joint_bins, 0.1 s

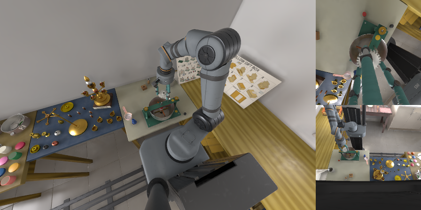R joints 70 -85 14 113 -17 62 22, 413 -68 243, 0 0 -100, -40 -92 0, 73. Torso joints 803. Base. Head -22 58. Camera 4 143 823, 49 -20 -85, -37 -93 0

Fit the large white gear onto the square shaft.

129 123 128 133 129 120 133 133 128 128 128 128 128 128
